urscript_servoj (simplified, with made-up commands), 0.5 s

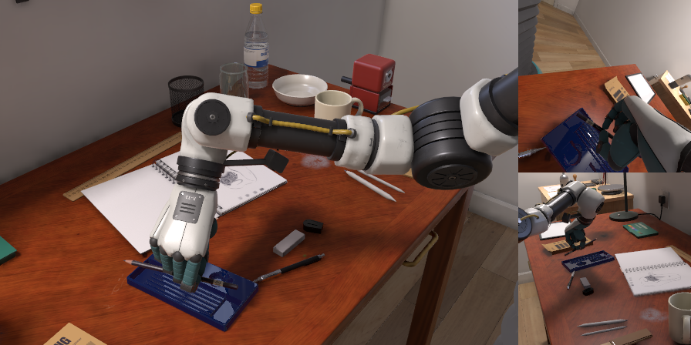R joints 17 30 85 64 -87 -74, 459 -332 50, 6 -3 -100, 31 95 -1, 0, tips 18 37 107, 19 54 108, 7 45 65, -10 42 58, -22 41 52. Torso joints 374. Camera 412 202 586, -7 -83 -56, -100 8 0
servoj([0.2967, 0.5254, 1.4811, 1.1092, -1.5201, -1.2833])
rq_move(255)
set_thumb([0.018, 0.037, 0.107])
set_index([0.019, 0.054, 0.108])
set_middle([0.007, 0.045, 0.065])
set_ring([-0.010, 0.042, 0.058])
set_little([-0.022, 0.041, 0.052])
set_torso([0.374])

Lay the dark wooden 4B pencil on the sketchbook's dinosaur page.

servoj([0.2367, 0.6127, 1.6081, 1.1566, -1.4741, -1.2258])
set_thumb([0.018, 0.041, 0.105])
set_index([0.020, 0.050, 0.106])
set_middle([0.007, 0.044, 0.065])
set_ring([-0.011, 0.041, 0.058])
set_little([-0.021, 0.041, 0.052])
